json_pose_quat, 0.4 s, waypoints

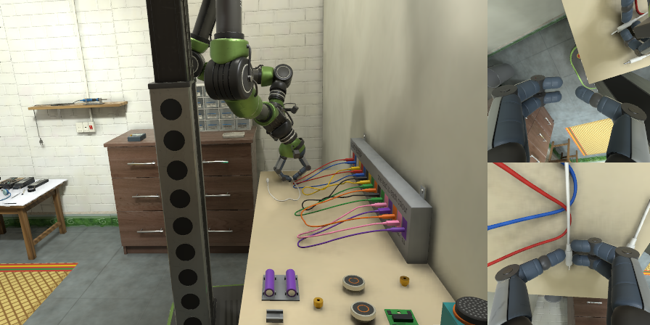R 250 13 799, -3 0 -100, -99 -12 3, 7, tips 0 -13 128, 12 11 130, -12 11 131. L 226 161 915, 6 3 -100, -56 -82 -6, 17, tips 0 18 129, 12 -17 131, -12 -17 131. Base. Camera 52 -1227 1225, 3 96 -27, 100 -4 -5
{"right": {"position": [0.250, 0.013, 0.799], "rotation": [0.012, 0.748, -0.663, -0.011], "gripper": 0.007, "thumb": [0.000, -0.013, 0.128], "index": [0.012, 0.011, 0.130], "middle": [-0.012, 0.011, 0.131]}, "left": {"position": [0.226, 0.161, 0.915], "rotation": [0.024, -0.955, 0.296, -0.022], "gripper": 0.017, "thumb": [0.000, 0.018, 0.129], "index": [0.012, -0.017, 0.131], "middle": [-0.012, -0.017, 0.131]}, "base": [0.000, 0.000, 0.000]}

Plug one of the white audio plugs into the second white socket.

{"right": {"position": [0.248, 0.012, 0.793], "rotation": [0.077, 0.747, -0.657, -0.071], "gripper": 0.000, "thumb": [0.000, -0.001, 0.121], "index": [0.012, 0.000, 0.125], "middle": [-0.012, -0.001, 0.125]}, "left": {"thumb": [0.000, 0.017, 0.130], "middle": [-0.012, -0.016, 0.131]}}
